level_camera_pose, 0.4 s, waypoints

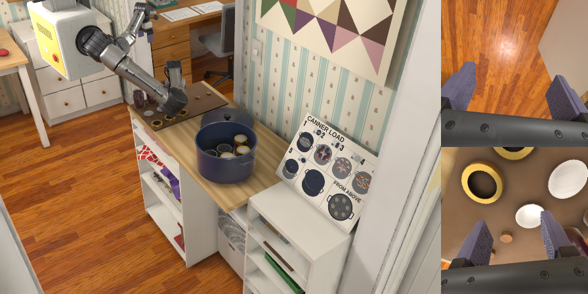R -231 1161 1903, 0 100 0, -99 0 15, 65. L -452 1059 2428, 0 100 0, 66 0 -76, 94. Base. Camera 2083, 0 62 79, 100 0 0
R442790726500600500401500515065 L387765857500600500566500424094 B500500500

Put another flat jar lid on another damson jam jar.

R437797732501600500400500509065
